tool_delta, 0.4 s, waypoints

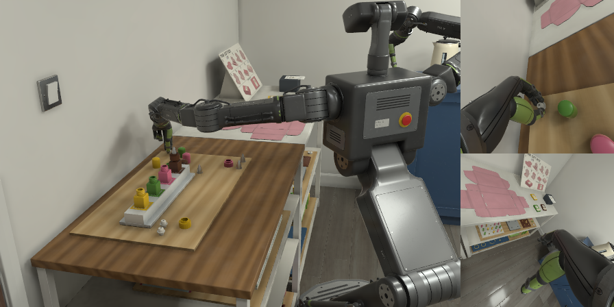R 612 395 1928, 0 100 0, -34 0 94, 96, tips 15 -12 123, 21 106 124, 4 106 125, -13 107 122, -28 104 102. L -267 670 1792, 0 100 0, 11 0 -99, 10, tips 15 -33 124, 24 -58 125, 6 -59 126, -10 -40 63, -21 -39 57. Base. Camera 707, -1 36 93, 100 3 0

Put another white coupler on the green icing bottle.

R500499500500500500500 L494563465500500500490t501492498i499503499m500506498r500500496l500499496 B500500500
